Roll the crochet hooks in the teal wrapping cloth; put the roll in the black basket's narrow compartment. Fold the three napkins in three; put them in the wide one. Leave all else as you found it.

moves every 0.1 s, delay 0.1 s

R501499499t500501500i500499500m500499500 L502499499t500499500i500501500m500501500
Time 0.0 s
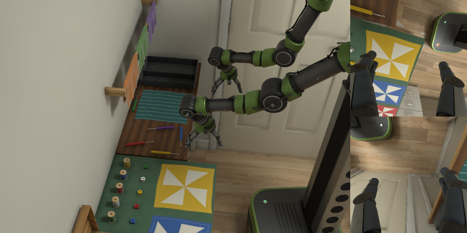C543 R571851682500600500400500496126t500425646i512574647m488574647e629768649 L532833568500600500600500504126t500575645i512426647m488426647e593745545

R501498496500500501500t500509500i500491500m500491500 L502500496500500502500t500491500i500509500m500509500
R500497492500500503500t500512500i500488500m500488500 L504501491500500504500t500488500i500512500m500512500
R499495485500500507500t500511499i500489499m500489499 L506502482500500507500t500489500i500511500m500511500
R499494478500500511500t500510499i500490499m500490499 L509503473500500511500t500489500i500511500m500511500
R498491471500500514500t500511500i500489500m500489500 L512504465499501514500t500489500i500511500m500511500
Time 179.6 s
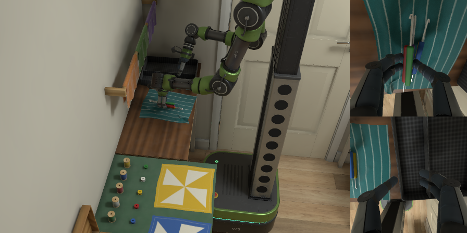C543 R509850728473596504514499599045t500468645i512531647m488531647e604784707 L487865674502599511529489595016t500515646i512482647m488482647e553782615

L500508507503505500500
L501506504502503500500
hold
hold
hold
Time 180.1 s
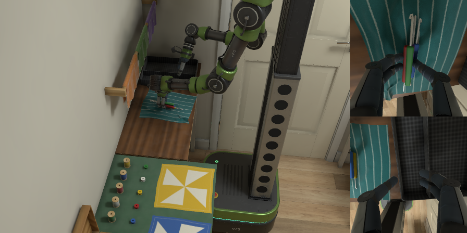C543 R509850728473596504514499599045t500468645i512531647m488531647e604784707 L487867676502599514533486593016t500515646i512482647m488482647e551781616

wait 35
L500500499
L500501498
L499502497
L499502497
hold
hold
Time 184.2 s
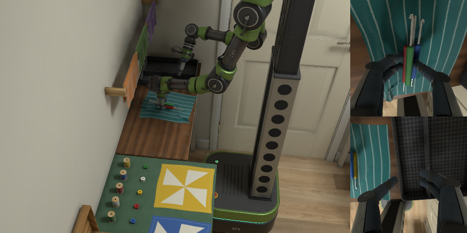C543 R509850728473596504514499599045t500468645i512531647m488531647e604784707 L486868676502599514533486593016t500515646i512482647m488482647e550781617

hold
hold
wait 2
Lt500493498i500507498m500506498
Lt500498499i500502499m500502499
Lt500501500i500499500m500499500
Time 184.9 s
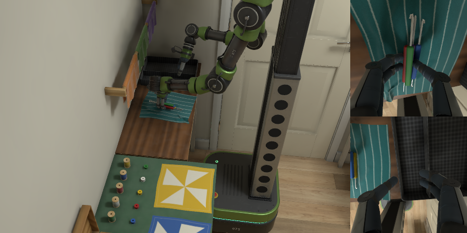C543 R509850728473596504514499599045t500468645i512531647m488531647e604784707 L486868676502599514533486593017t500516646i512482647m488482647e550781617

Lt500502500i500498500m500498500
Lt500503500i500497500m500497500
Lt500505500i500496500m500496500
Lt500515499i500489499m500488499
Lm500491500
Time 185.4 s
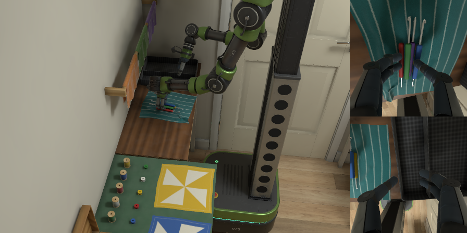C543 R509850728473596504514499599045t500468645i512531647m488531647e604784707 L486868676502599514533486593031t500524646i512476647m488476647e550781617

Lt500508500i500494500
Lt500502500i500498500m500498500
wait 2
R502500495t500505500i500495500m500495500 L501497499t500495500i500505500m500505500
R503501489499500499500 L501494498
R506503479t500505500i500495500m500495500 L500491497t500495500i500505500m500505500
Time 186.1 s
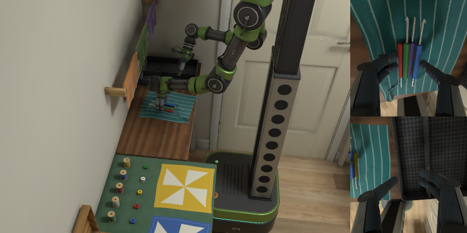C543 R509850727473596504514499599040t500471645i512528647m488529647e605783707 L486868676502599514533486593041t500529645i512472647m488472647e551781616

R507504471t500501500i500499500m500499500 L499489496500500501500t500499500i500501500m500501500
R509505463500501499500t500504499i500497499m500497499 L495488495500499502500t500496499i500504499m500504499
R510506459499501498500t500502500i500497500m500497500 L493490495499498504500t500498500i500502500m500502500
R511506456499501498500t500504499i500497499 L490492494499498505500t500497499i500503499m500503499
R512507455499501498500t500508498i500494499m500494499 L487494494498497506500t500499500i500501500m500501500
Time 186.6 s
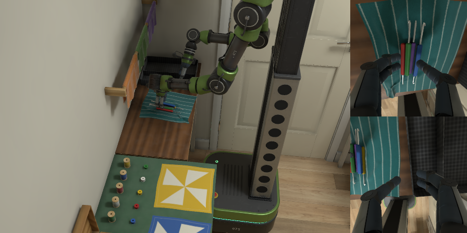C543 R512852714476597504515500599031t500476645i512524646m488524646e611782709 L484864674500599513533487594031t500525645i512477646m488477646e552782615

R512507455499501498500t500501500i500499500m500499500 L485496493498497506500t500497500i500502500m500502500
R512507455t500498501i500501501 L483498493498497507500t500501501i500499501m500499501
R511507455498501498500m500502501 L482499493498497507500t500501501i500500501m500500501
R510506454498501498500 L482500493498496508500
R507506454498501497500 L482500493497496508500
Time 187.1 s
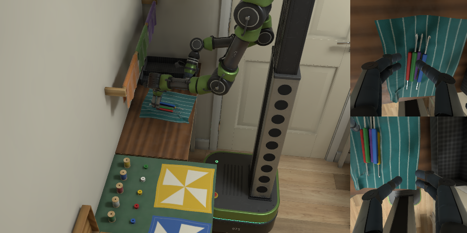C543 R516855696479598503516500599028t500477645i512522647m488522646e615781716 L477863671490599511530493595030t500524646i512477647m488477647e552782615

R504506454499502496500 L482500493497496508500
R500506453499502494500 L482500493498497508500
R498506453498502494500 L482501493498497508500
R497506453498502493500 L483502494498497506500
R498506453498502493500 L484503495497497504500
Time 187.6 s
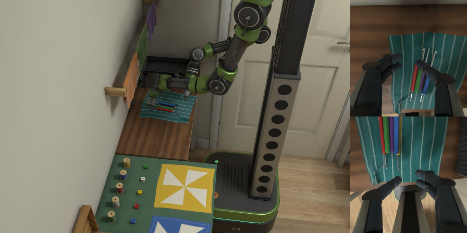C543 R516858677486599503519500598029t500477645i512523647m488523647e606783720 L469863669479598507525499597030t500524646i512477647m488477647e551781615

R497508455499502493500 L485505496497497502500
R498511457499502494500 L485506497497498500500
R498515464499502496500 L487508499498499498500
R499518471 L489509500498499496500
R499518480 L493508500498500496500
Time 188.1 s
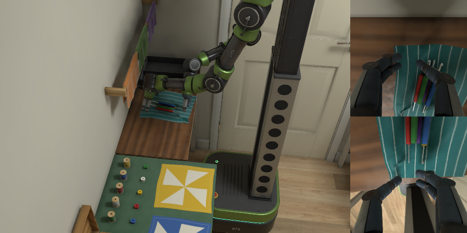C543 R515863660494600502522499598029t500477645i512523647m488523647e594785717 L463866667478598502522503597030t500524646i512477647m488477647e544779618

R500515487499500499500 L495506500499500496500
R500509493
hold
hold
hold
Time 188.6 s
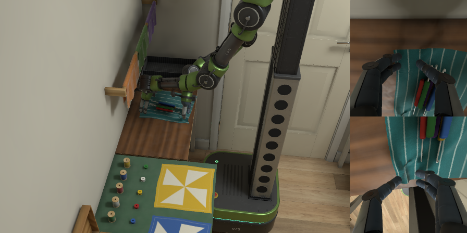C543 R515868655495600501522500598029t500477645i512523647m488523647e591785715 L461868667482598501522503597030t500524646i512477647m488477647e540777619

hold
R500502499t500501500i500499500m500499500 L500502499t500498500i500501500m500501500
R499505498t500505499i500496499m500496499 L500504498
R498507497t500501500i500499500m500499500 L500506497
R497508496t500505499i500495499m500495499 L500507497
R497508496t500501500i500498500m500498500 L500507497
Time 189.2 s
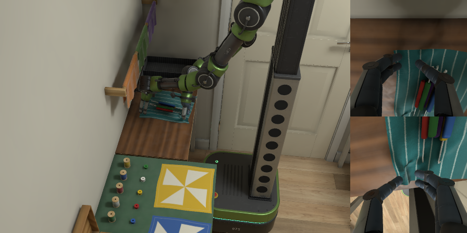C543 R514870655495600501522500598024t500479645i512521646m488521646e590785714 L461870667483598501522503597027t500522646i512478647m488478647e539777619

R498508496t500503499i500497499m500497499 L500507497
Rt500498501i500501501m500501501
Rt500503500i500498500m500498500
Rt500507498i500494499m500494499
Rt500499500i500501500m500501500
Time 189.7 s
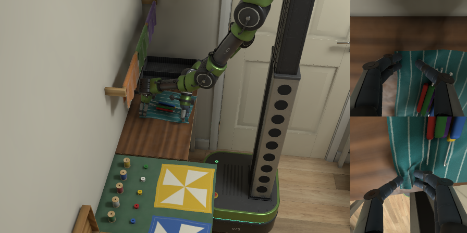C543 R513872654495600501522500598019t500482645i512518646m488518646e588785713 L460872666482598501522503597027t500522646i512478647m488478647e538776619

hold
Rt500495502m500503501
R500501500 L501500500
L501501500
R501502500 L500502500
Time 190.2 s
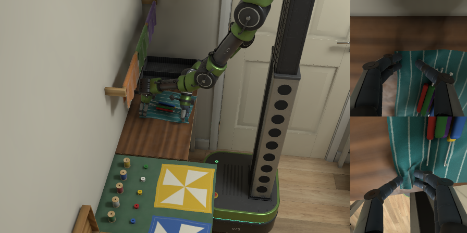C543 R513872654495600501522500598022t500480646i512519646m488519647e588785713 L460872666482598501522503597027t500522646i512478647m488478647e537776620

R501503500 L500503500
R501504500 L500503500
R501504500 L501504500
Rm500501500
hold
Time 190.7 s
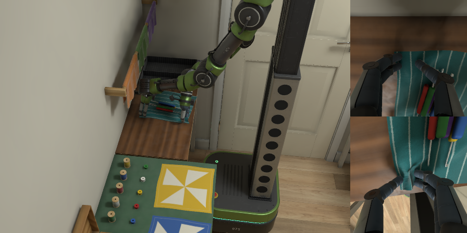C543 R513873654495600501522500598021t500480646i512519646m488518646e587785712 L460873666482598501522503597027t500522646i512478647m488478646e536775620

L501503499500500500500
Lt500501500
Rt500499500m500501501
hold
Rt500503500i500497500m500498501 L501503500t500496500i500505500m500504500
R501503502t500504500i500496500m500496500 Lt500495500i500506499
Ri500496500 L501503501i500506499m500505500
R502502503t500504500i500496500m500497500 L502503502t500495500i500506500
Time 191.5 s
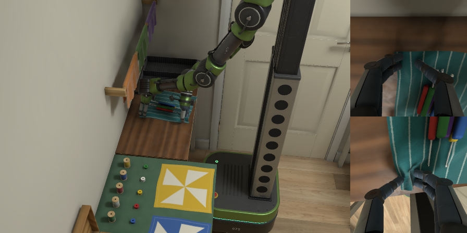C543 R513873654495600501522500598016t500483645i512517646m488516646e587785712 L460873666482598501522503597021t500519645i512483647m488480646e536775620

Rt500504500i500496500m500497501 Lt500495500m500504500
R503503503i500496500 L503502502t500495500i500505500m500504500
R502503503t500504501i500496500m500497501 L503503502t500495500i500505500
R502503503i500496500m500497501 L503503503t500495500i500505500m500504500
R502502503t500504501i500496501m500497501 Lt500495500i500505500
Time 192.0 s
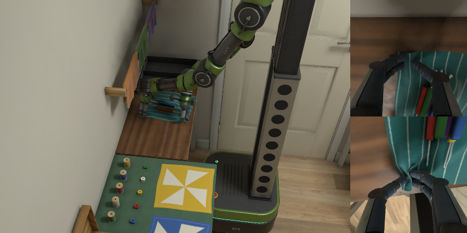C543 R513873654495600501522500598005t500489645i512511646m488511646e588785713 L460873667482598501522503597010t500513645i512490647m488482646e536775621

R502503503t500505500i500495500m500496500 L503503503t500495500i500506500m500499501
R502503503t500505500i500495500m500496500 Lt500495500i500506500
R502503503t500505500i500494500m500496501 L503503503t500495500i500506500
R503503504t500505500i500494500m500496501 Lt500495500
Rt500501499i500493499m500495500 L503503502t500498499i500503498
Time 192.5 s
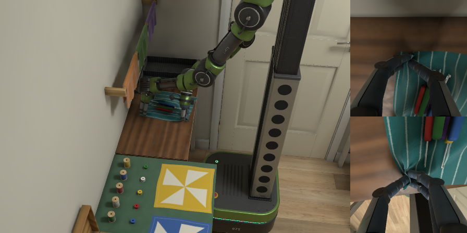C543 R513873655495600501522500598000t500493646i512507648m488507647e588785713 L460873668482598501522503597002t500506646i512495648m488480647e536775621

R503504504t500501499m500494500 L502503502t500495498i500507497m500505499
R502503503t500507497i500494497m500496498 L502503502t500492496i500510496m500508498
R502503502t500511496i500492496m500495497 Lt500491496i500510496
Rt500513495i500492496m500495497
hold
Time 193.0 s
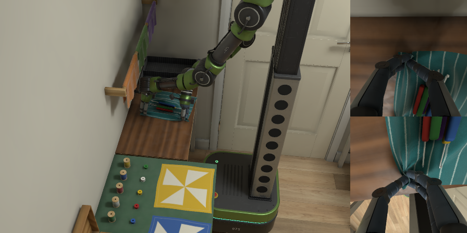C543 R513873656495600501522500598000t500492646i512505648m488505647e589785713 L460873669482598501522503597000t500504645i512495648m488486645e535775621

hold
L502502499
L502503499
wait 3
R502502501t500515493i500488494m500491495 L502502500t500489495i500513494m500504499
R502500501t500518491i500486493m500488494 L502500500t500486493i500516493m500506498
R502498501 L503497500500500501500m500506498
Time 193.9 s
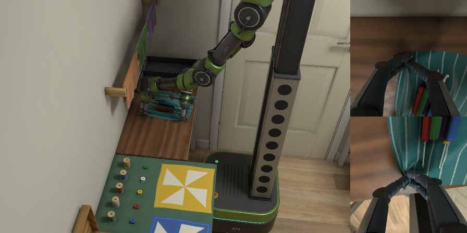C543 R513873656495600501522500598000t500493646i512505648m488505647e589785713 L460873669482598501522503597000t500503645i512495648m488490644e536775621

R502495501t500518491 L503494501500500502500
R501492501 L503491502
R501490501500500501500i500486493 L504489503499500503500t500490495i500513494m500501500
R501490502499501501500 L503488504499500503500t500494497i500510496m500497501
R500490503498501501500 L503489506499500504500
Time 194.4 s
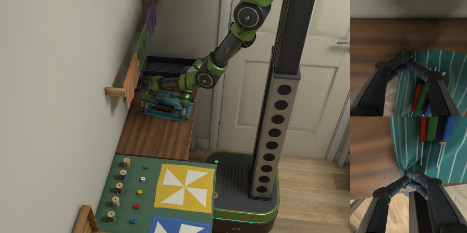C543 R513870656495600501522500597000t500493646i512505648m488505647e590785714 L461870670479598500522504597000t500503645i512495648m488490644e540777620

R500491505 L503490507499501504500
R500491505497501500500 L503491508499501504500
R501492505497501500500 L504492508499501504500
R501493505 L503493507499501504500
R501494504498500500500 L502494506
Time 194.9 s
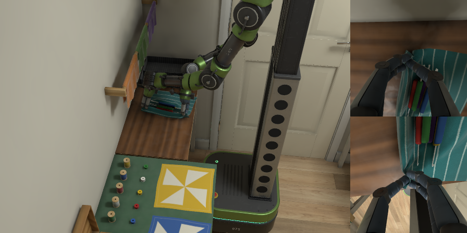C543 R513866658495600497524504597000t500493646i512505648m488505647e593785716 L462866673474597499523507597000t500504645i512495648m488488645e544779620

R500495503 L502496504499501502500
hold
hold
L501499500
hold
hold
